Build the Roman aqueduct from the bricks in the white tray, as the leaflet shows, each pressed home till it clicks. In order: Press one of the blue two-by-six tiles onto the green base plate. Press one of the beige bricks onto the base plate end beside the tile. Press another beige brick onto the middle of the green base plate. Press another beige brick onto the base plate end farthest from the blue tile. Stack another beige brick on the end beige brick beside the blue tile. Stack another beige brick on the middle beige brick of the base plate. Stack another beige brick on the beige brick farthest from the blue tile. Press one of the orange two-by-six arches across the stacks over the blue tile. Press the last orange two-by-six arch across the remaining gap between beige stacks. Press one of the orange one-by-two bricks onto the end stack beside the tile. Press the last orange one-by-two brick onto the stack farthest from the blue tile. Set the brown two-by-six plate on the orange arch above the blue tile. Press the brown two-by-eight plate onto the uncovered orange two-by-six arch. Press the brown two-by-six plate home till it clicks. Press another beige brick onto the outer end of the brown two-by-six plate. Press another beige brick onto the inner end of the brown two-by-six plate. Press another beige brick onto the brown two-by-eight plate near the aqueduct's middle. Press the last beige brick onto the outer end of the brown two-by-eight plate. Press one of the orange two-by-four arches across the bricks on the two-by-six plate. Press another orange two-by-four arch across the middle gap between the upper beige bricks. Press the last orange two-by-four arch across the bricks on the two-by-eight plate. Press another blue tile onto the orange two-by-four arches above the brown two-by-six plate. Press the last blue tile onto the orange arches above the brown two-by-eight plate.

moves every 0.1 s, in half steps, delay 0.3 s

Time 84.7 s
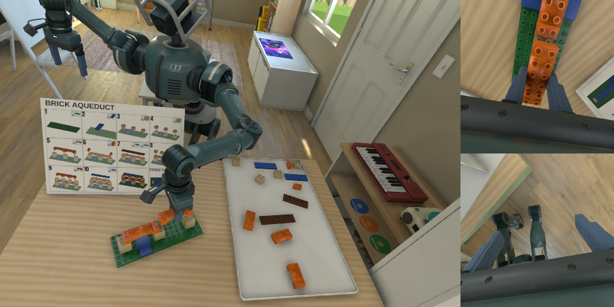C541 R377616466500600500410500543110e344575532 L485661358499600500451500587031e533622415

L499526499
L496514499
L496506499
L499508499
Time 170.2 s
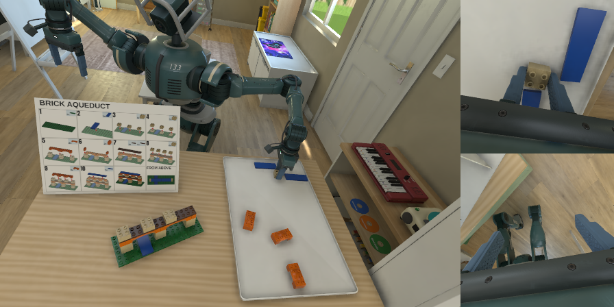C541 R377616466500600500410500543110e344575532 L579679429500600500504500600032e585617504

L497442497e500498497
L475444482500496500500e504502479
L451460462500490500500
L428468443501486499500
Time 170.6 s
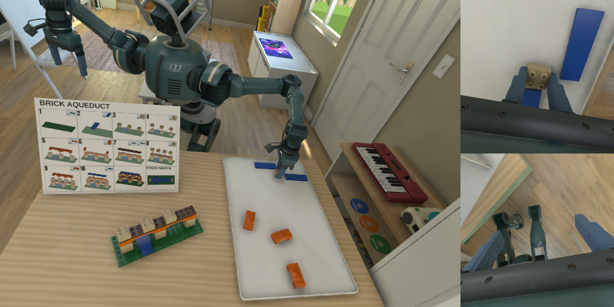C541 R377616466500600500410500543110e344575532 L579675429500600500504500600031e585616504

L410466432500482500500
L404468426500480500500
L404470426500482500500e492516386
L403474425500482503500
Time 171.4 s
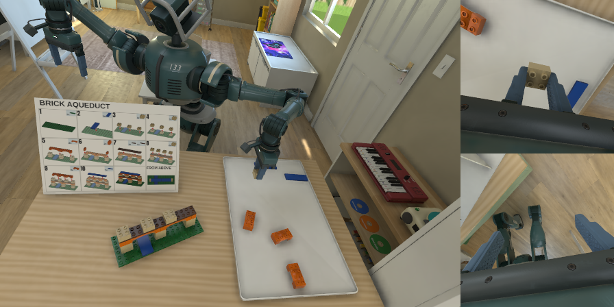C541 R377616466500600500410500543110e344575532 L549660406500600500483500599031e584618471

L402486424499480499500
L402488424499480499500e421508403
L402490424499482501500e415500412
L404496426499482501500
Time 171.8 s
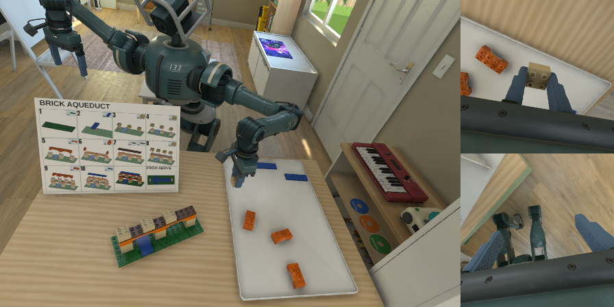C541 R377616466500600500410500543110e344575532 L527656390500600501469499595031e573622445

L412500433497484500500
L429502447497488500500
L452504463499490501500
L478506479
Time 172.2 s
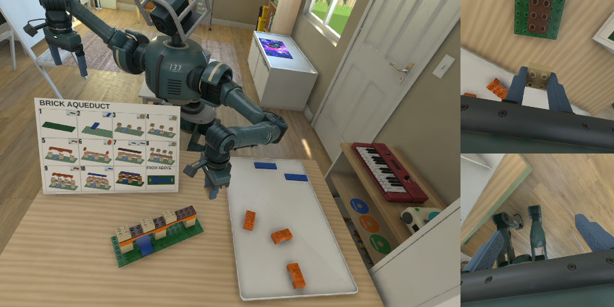C541 R377616466500600500410500543110e344575532 L504654372500600501454499589031e550623422

L494508492
hold
hold
hold
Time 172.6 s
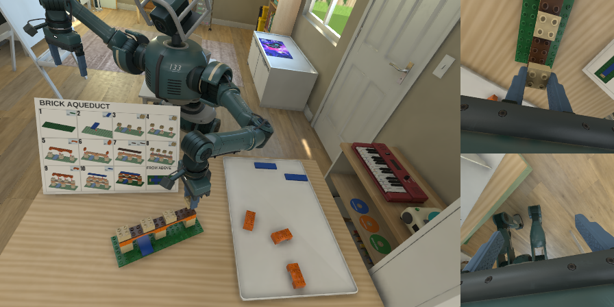C541 R377616466500600500410500543110e344575532 L495654365499600500449499586031e543622419

L501512501500500497500
L501522501
L500526500
L500524500
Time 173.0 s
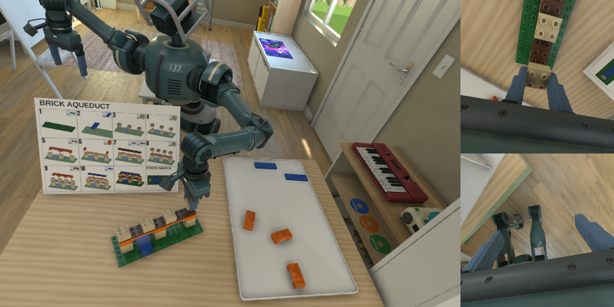C541 R377616466500600500410500543110e344575532 L495655365499600500449499586031e543623419

L500518500
L500512500
L500508500
L500508500
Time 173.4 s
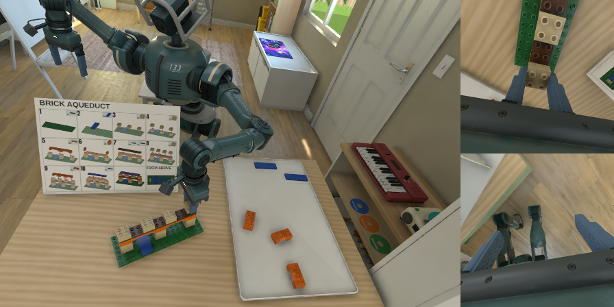C541 R377616466500600500410500543110e344575532 L495660365500600500449500586031e544625419

L500512500
L501522501
L501528501501500499500
L501530501
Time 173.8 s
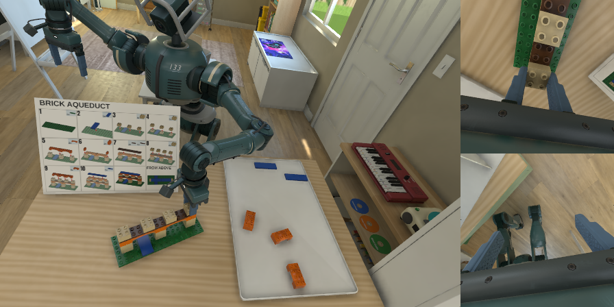C541 R377616467500600500410500543110e344575532 L495662365500600500449500586031e544625419

hold
L501532501504500498500
hold
hold
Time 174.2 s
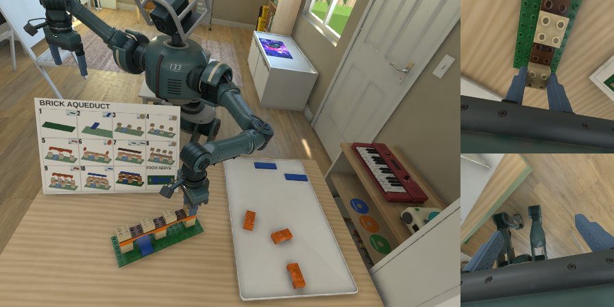C541 R377616467500600499410501543110e344575532 L495663365500600499449500586031e544626419

L501516501
L500504500501500499512
L500502500
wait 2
L500494500
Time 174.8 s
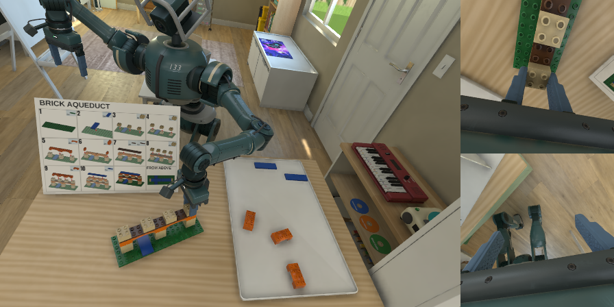C541 R377616466500600500410500543110e344575532 L495663365500600500449500586037e544626419

L500474500
L504452498501498501500
L528454488497488506500
L557468474493474510500
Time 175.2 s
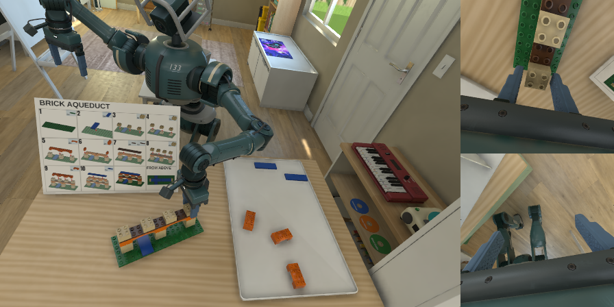C541 R377616466500600500410500543110e344575532 L495662365500600500449500586043e544625419

L585480459486462515500
L602488450484456517500
L612502449482452516500
L614514446481452515500
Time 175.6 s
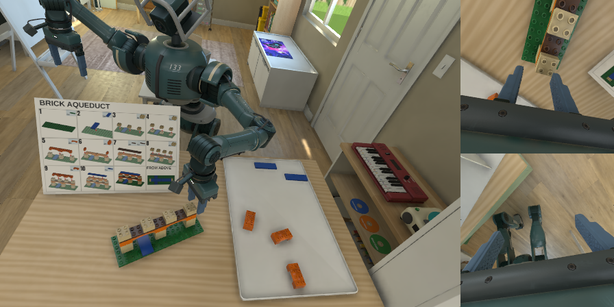C541 R377616466500600500410500543110e344575532 L503653361495600496438500578043e549623422

L614522446479452513500
L614524446476452511500
L616530447476452508500
L616534447478452506500
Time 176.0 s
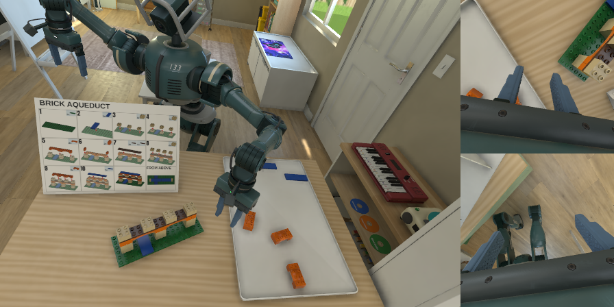C541 R377616466500600500410500543110e344575532 L527655350487597480415500552043e559624429

L615536449475452504500
L612538449473452502500
L606538452476454499500
L595538458480460498500
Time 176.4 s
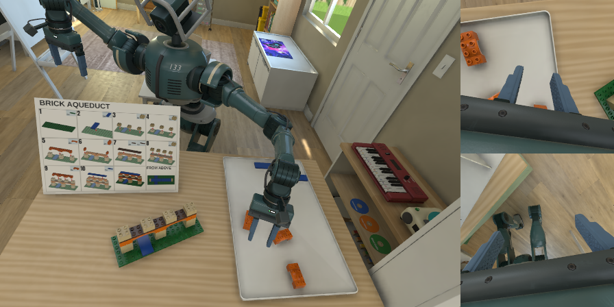C541 R377616467500600500410500543110e344575532 L549660339491592463403500523043e563625433

L567532470483470498500
L543524480489480498500
L520512491494490497500
L504504496
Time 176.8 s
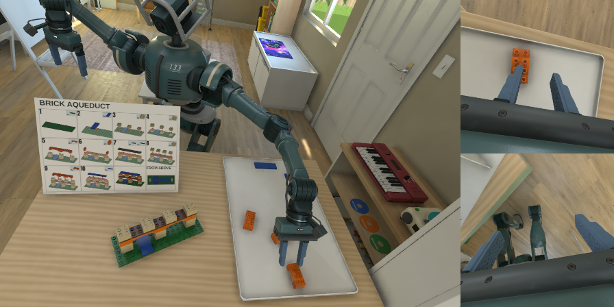C541 R377616466500600500410500543110e344575532 L572668329505584447401500490043e563628433

hold
hold
hold
hold
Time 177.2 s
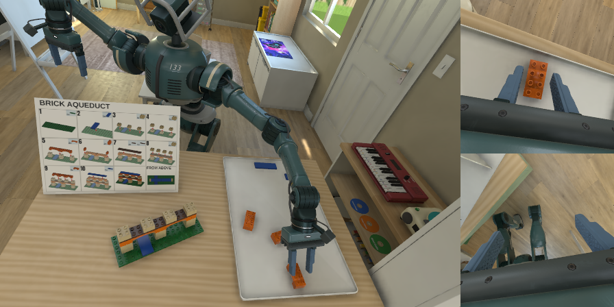C541 R377616466500600500410500543110e344575532 L578671327511581443402500480043e563629433

hold
L497502500
hold
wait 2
L501520499
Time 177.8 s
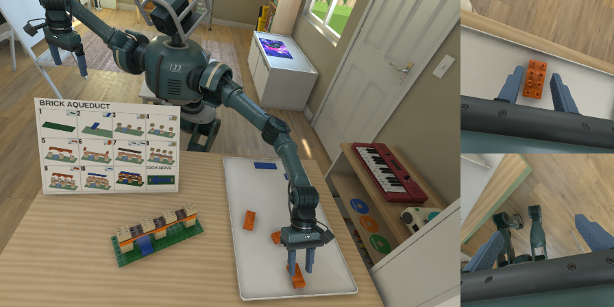C541 R377616466500600500410500543110e344575532 L577672327511581443402500481043e563629433

L500540497
L499536499
L500518500500500500460
L501504501500500500460
L500502500500500500460
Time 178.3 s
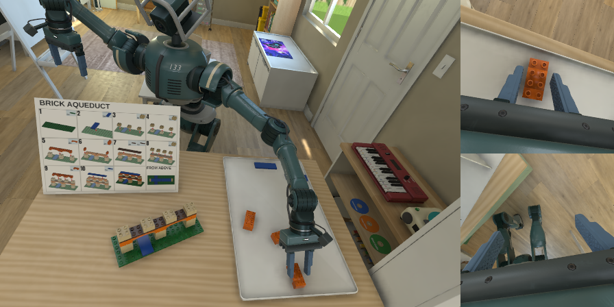C541 R377616466500600500410500543110e344575532 L577677326511581443402500481043e562631432

L500500500500500500467
hold
hold
L500496500
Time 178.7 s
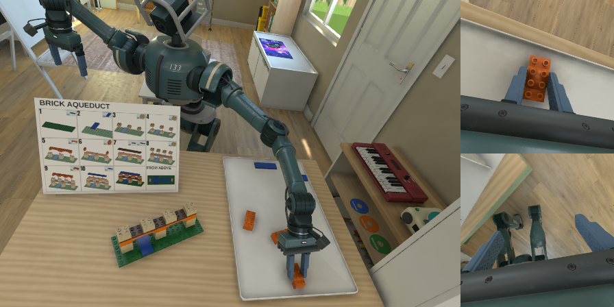C541 R377616466500600500410500543110e344575532 L577678326511581443402500481031e562631432

L500472500
L494446500500502500500
L469446504500510500500e512476508
L439460506500520500500
L411466510500528500500
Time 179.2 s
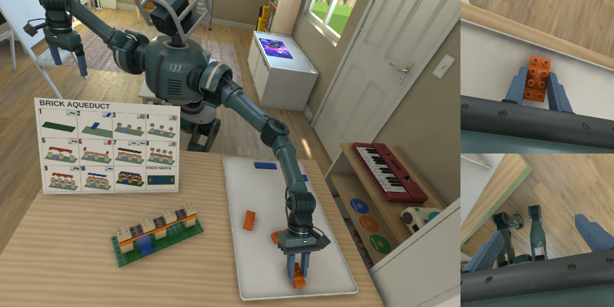C541 R377616466500600500410500543110e344575532 L577674326511581443402500481031e562629433

L391464513500534500500
L380464516501536501500
L376466515500536503500
L374468514499538501500
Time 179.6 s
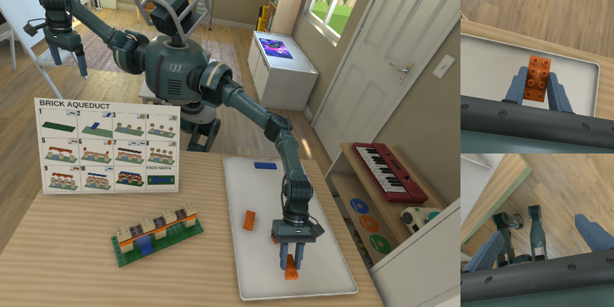C541 R377616466500600500410500543110e344575532 L565666328504581442400500494031e565627435

L376470515500538500500
L377470516501536501500
L376472518501536501500
L376476518500538500500
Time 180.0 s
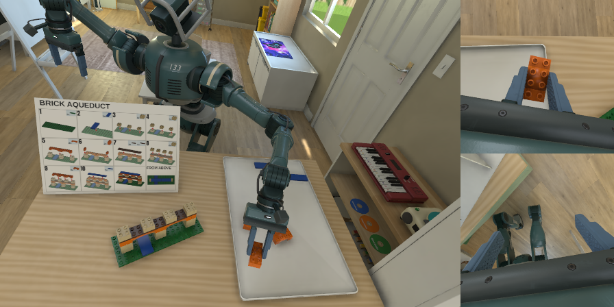C541 R377616466500600500410500543110e344575532 L539658331488581443402500521031e565626435

L376478518500538500500
L376480518500536500500
L376484518500536500500
L375494519501538501500e447500466
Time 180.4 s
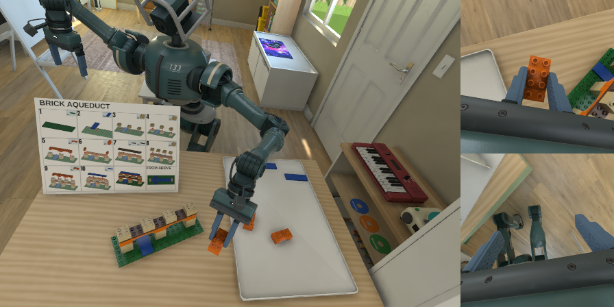C541 R377616466500600500410500543110e344575532 L509652336471581449413500550031e557626428

L377504519501536501500e445498468
L382510518499534501500
L390512517499532501500
L416512514500526500500
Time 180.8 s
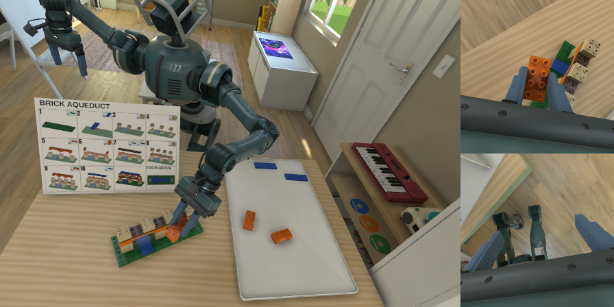C541 R377616466500600500410500543110e344575532 L482649340458581460430500572031e545626420

L444512510500518500500
L472508504
L490506502
L500504500
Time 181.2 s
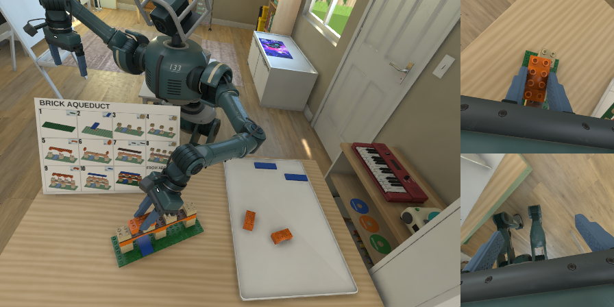C541 R377616466500600500410500543110e344575532 L461652343451581469447500585031e535628415

hold
hold
hold
hold
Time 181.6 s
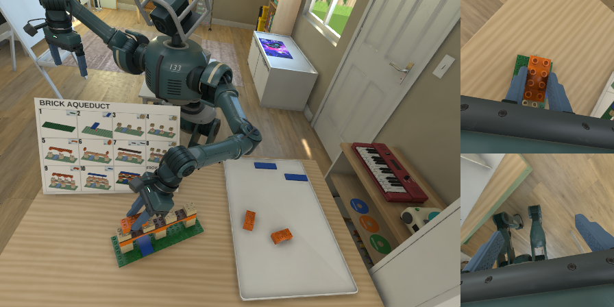C541 R377616466500600500410500543110e344575532 L459653344450581470449500586031e534628415

hold
L501500501
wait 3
L500504500500502500500
L500508500
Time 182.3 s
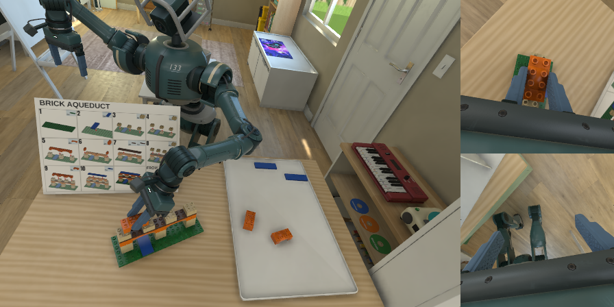C541 R377616466500600500410500543110e344575532 L459653344450581470449500586031e535628415

L500510500
L500510500
L500508500
L500508500
L501516501
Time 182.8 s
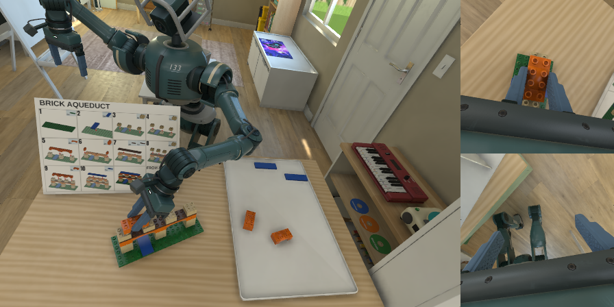C541 R377616466500600500410500543110e344575532 L459655344449581471449500586031e535629416

L503528503501500499500
L504538501
L506542503505500494500
L506544503
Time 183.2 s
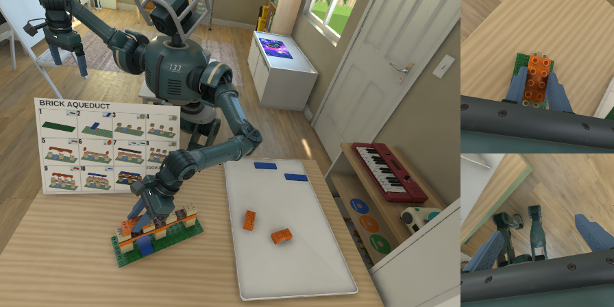C541 R377616467500600499410500543110e344575532 L459656344449580470449500586031e535630416

L506544503
hold
hold
L504524501504500496500
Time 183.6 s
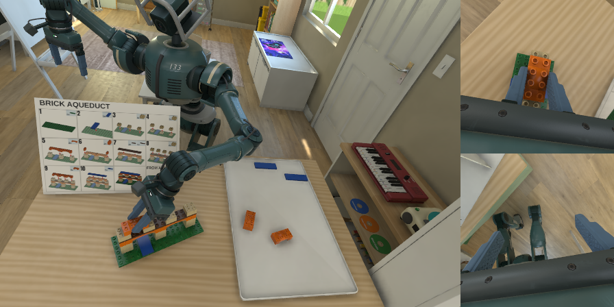C541 R377616467500600499410501543110e344575532 L459657344448580470449500586031e535630416

L501508501504500496512
L500504500
hold
L499496501
L501494501500500500500
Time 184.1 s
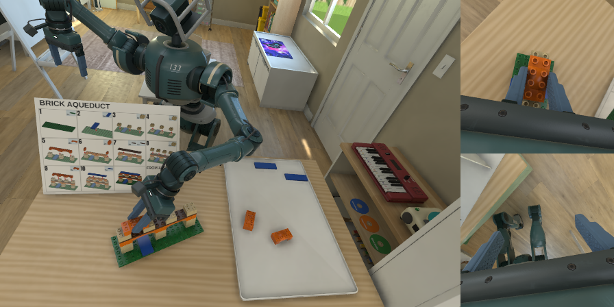C541 R377616466500600500410500543110e344575532 L460657344449581471449499586040e535630416

L501474499
L506452500
L530452509503492494500
L564470519508482488500
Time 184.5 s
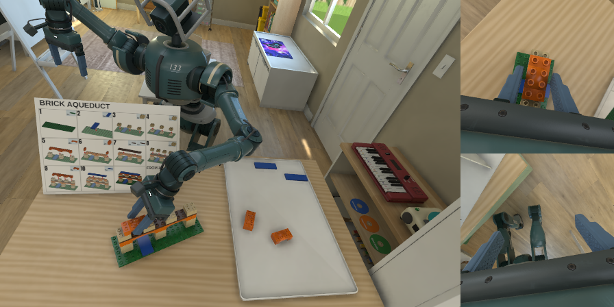C541 R377616466500600500410500543110e344575532 L459656344449581471449499586043e535630416

L597482528512476484500
L617488533514472483500
L626496536515468481500
L628508539518468481500
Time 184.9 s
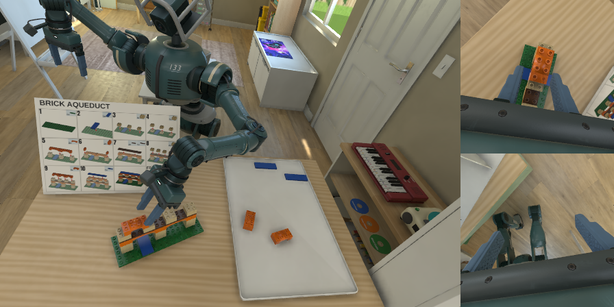C541 R377616466500600500410500543110e344575532 L472647348459586470440499580043e541625418

L627516540521468484500
L627524540521468484500
L621536540522468485500
L617548539521468487500
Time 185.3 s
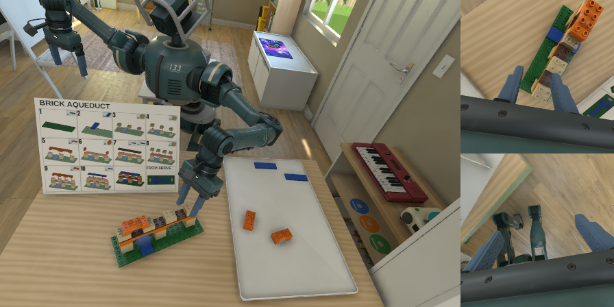C541 R377616466500600500410500543110e344575532 L496647354475593472425500566043e552623424

L611562536522468488500
L606568537524468489500
L596568535522470491500
L584562530518474492500
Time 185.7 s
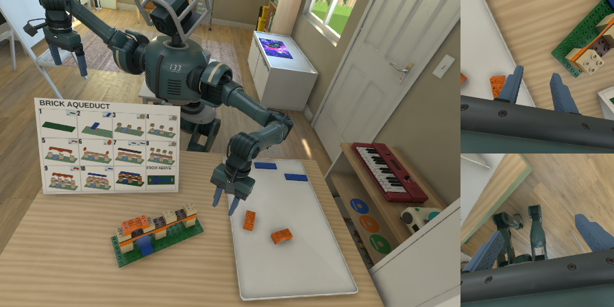C541 R377616467500600500410500543110e344575532 L525658364492598484410500543043e566623435

L561548522515480495500
L539534514511488497500
L517516505504494498500
L506504500501498499500
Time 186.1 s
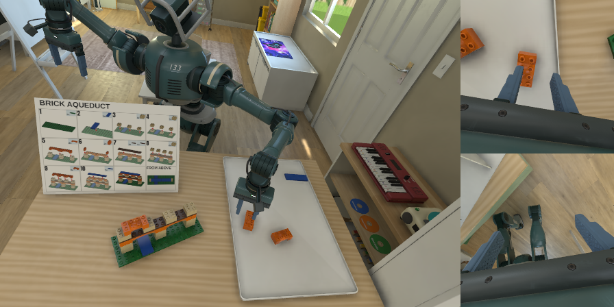C541 R377616467500600500410500543110e344575532 L543671370499600498403500524043e570624441

L500500500
hold
L500504500
L500520500
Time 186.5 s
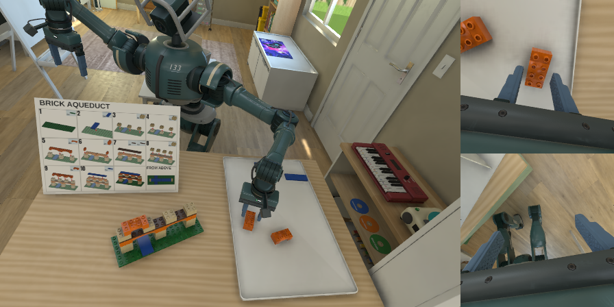C541 R377616467500600500410500543110e344575532 L545673371500600500402500522043e571624441

L501538501
L501534501
L500518500500500500460
L500506500500500500460
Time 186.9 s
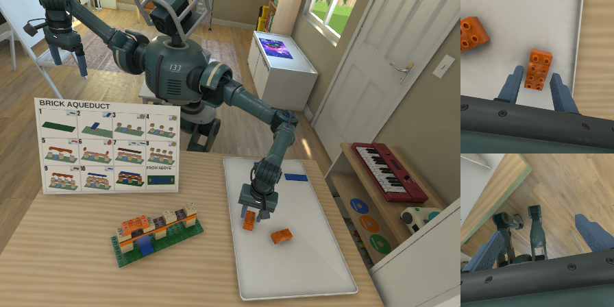C541 R377616466500600500410500543110e344575532 L545677371500600500402500522043e571625441

L500502500500500500460
hold
L500496500
L500470500
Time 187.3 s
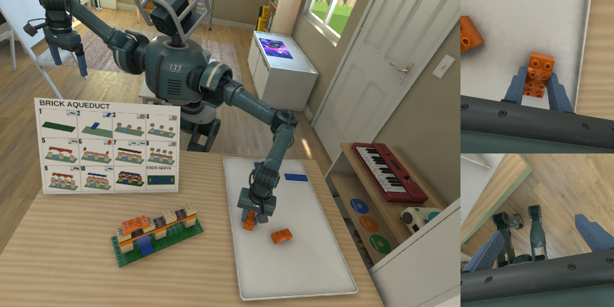C541 R377616466500600500410500543110e344575532 L545680371500600500402500522031e571625442

L496444499
L476438494500508500500
L452444487500520500500
L427440481500528500500e465490459
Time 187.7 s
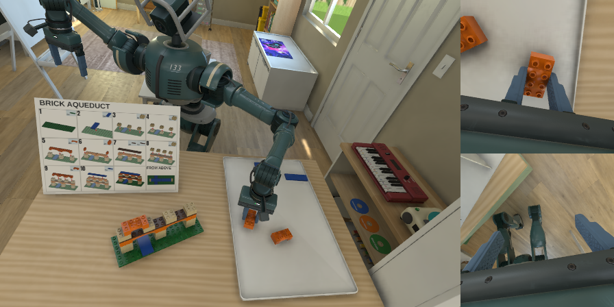C541 R377616466500600500410500543110e344575532 L545675371500600500402500522031e571625442

L410432476500534500500e452486446
L400430475500536500500
L397436475500536500500
L392450472500536500500
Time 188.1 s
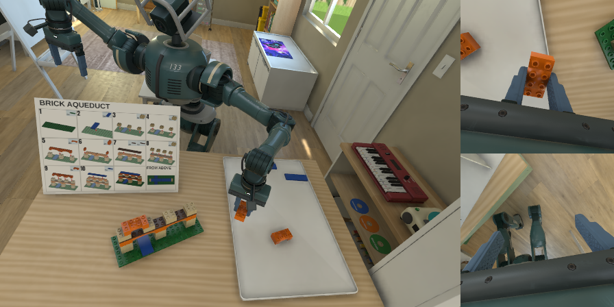C541 R377616466500600500410500543110e344575532 L533662368500600500407500537031e566624436

L386466469500538500500e416476449
L382480468500538500500e412472456
L382490471499536501500e410474459
L385498471499534501500e406482466
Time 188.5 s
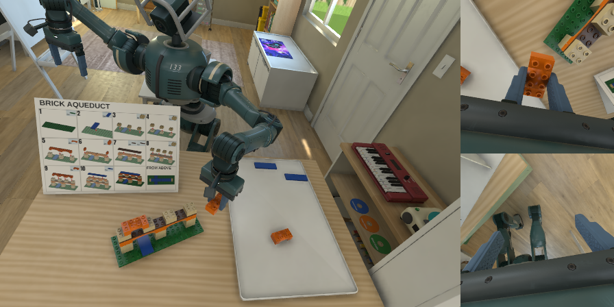C541 R377616466500600500410500543110e344575532 L507649361500600500423500564031e546619420

L394504472499532501500e404490473
L419510478499526501500e422500481
L444510486499518501500e449498490
L473510494
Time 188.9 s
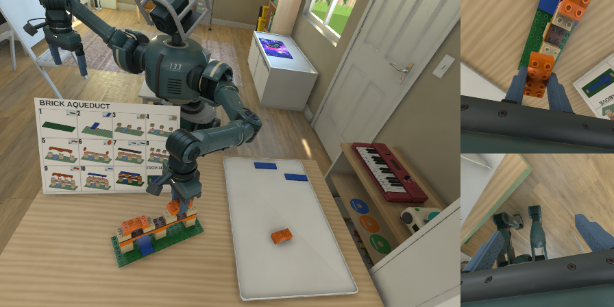C541 R377616467500600500410500543110e344575532 L483648355500600501442499582031e526615413

L491508497
L499506499500500500500
hold
hold
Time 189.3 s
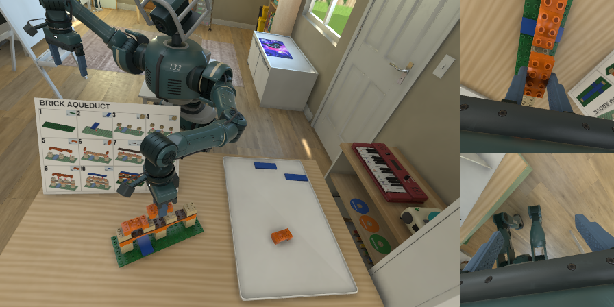C541 R377616466500600500410500543110e344575532 L475650353499600500449500586031e519614412

hold
L500504500501500499500
L500512500
L500526500
L501534499
